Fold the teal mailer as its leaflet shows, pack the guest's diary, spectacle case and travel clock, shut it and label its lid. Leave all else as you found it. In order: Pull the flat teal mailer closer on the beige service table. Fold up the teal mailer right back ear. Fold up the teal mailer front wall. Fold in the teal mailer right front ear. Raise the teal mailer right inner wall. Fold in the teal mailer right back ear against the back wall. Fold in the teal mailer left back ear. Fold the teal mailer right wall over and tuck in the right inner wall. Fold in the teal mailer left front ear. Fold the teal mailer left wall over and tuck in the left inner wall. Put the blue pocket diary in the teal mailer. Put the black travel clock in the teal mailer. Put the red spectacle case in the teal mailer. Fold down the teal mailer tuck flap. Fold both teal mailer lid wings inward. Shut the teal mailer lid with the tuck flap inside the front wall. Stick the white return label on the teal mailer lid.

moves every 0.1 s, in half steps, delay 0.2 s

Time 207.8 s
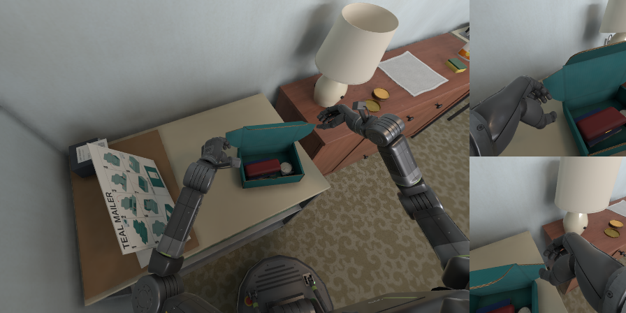C560 R588655374439577520531500595028t515525624i521568626m504568626r487569621l473571609e659667302 L501667348544584532525523406028t515475624i521432625m504432626r487431621l473429609e461662241

L504474559482466473500
L509488537489478483500
L504494511
hold
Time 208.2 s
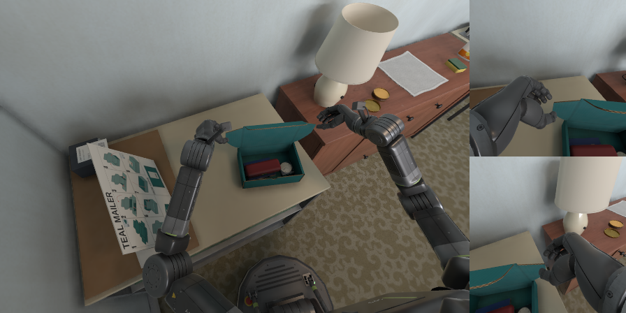C560 R588656374439577520531500595028t515525624i521568626m504568626r487569621l473571609e659667302 L498656360553577535553502415028t515475624i521432625m504432626r487431621l473429609e467658254

L500498496
hold
hold
hold
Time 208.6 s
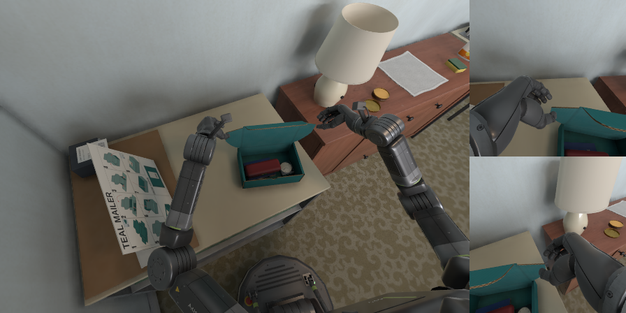C560 R588655374439577520531500595028t515525624i521568626m504568626r487569621l473571609e659667302 L498656361554576536556500417028t515475624i521432625m504432626r487431621l473429609e468658256

R499498498
R499498498
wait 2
R488514498 L514514503e503502503
R476532499 L527530508
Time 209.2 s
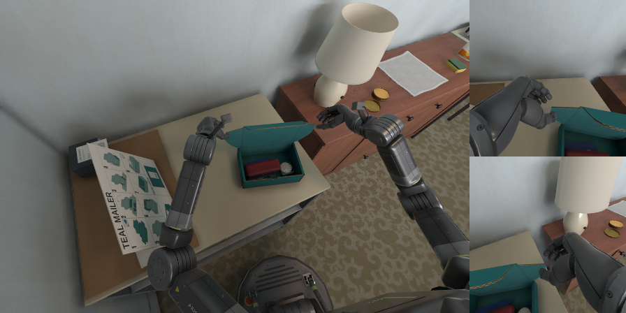C560 R587656374439577520531500595028t515525624i521568626m504568626r487569621l473571609e659667302 L498656361554576536556500417028t515475624i521432625m504432626r487431621l473429609e468658256

R472540500501500502500 L532538511
R474534500 L530532510
R484520498 L519518505
hold
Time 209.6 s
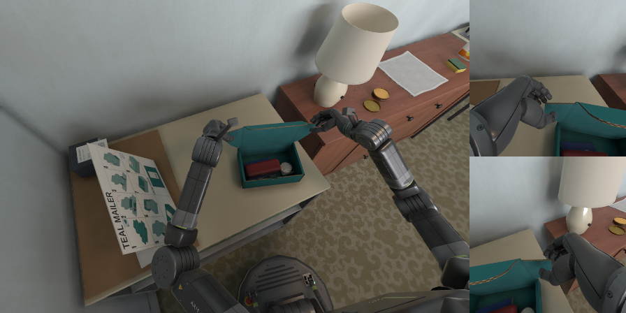C560 R583662375439576520531500595028t515525624i521568626m504568626r487569621l473571609e657670301 L504663363554576536556500417028t515475624i521432625m504432626r487431621l473429609e470660257

R501498497 L501498497
hold
Rt500502501i500497500m500496500r500498500l500497500 L501498497t500497500i500503500m500503500r500503500l500502500
Rt500504501i500494500m500494500r500495500l500495500 Lt500495500i500505500m500506500r500505500l500505500
Rt500505500m500494500l500495500 Li500505500
